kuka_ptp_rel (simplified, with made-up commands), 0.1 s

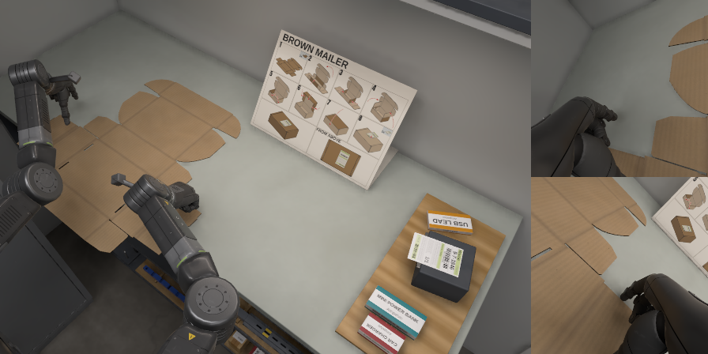R joints 82 -11 -87 65 47 -76 69, 527 178 867, -7 -2 -100, 98 18 -7, 67, tips 15 -12 123, 15 96 126, 6 43 74, -10 40 66, -22 39 60. L joints 71 26 45 49 -27 -76 -11, 559 665 926, -2 -4 -100, -73 -69 5, 70, tips 15 12 123, 15 -103 125, 6 -43 74, -10 -40 66, -21 -39 60. Torso joints 261. Base. Camera 184 -390 1832, 48 38 -79, 64 -77 1

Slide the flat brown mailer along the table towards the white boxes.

R: GRIP(64.7)
L: PTP_REL {A1 -1.31, A2 2.51, A3 -5.29, A4 -0.60, A5 5.39, A6 -1.47, A7 1.14}
L: GRIP(70.8)
